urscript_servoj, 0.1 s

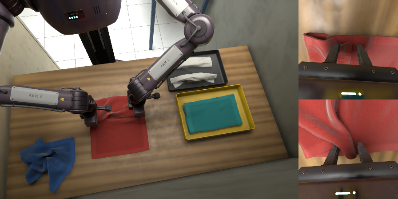R joints 83 28 -121 103 -57 -18 81, 407 -114 27, 9 -1 -100, 98 -16 9, 44. L joints 82 26 -119 97 -56 -15 -121, 432 99 27, 9 -2 -100, 98 -17 9, 42. Torso joints 804. Base. Camera 701 29 1012, -30 14 -94, 32 95 3
servoj([1.4487, 0.4946, -2.1034, 1.7901, -0.9945, -0.3218, 1.4208]) # right
rq_move(153) # right
servoj([1.4390, 0.4600, -2.0729, 1.6974, -0.9755, -0.2673, -2.1055]) # left
rq_move(158) # left
set_torso([0.804])
set_base([0.000, 0.000, 0.0000])

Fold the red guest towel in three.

servoj([1.4409, 0.4790, -2.0878, 1.7341, -1.0147, -0.2352, 1.3931]) # right
servoj([1.4332, 0.4346, -2.0645, 1.6472, -1.0112, -0.1938, -2.1150]) # left
set_base([0.000, 0.000, -0.0003])
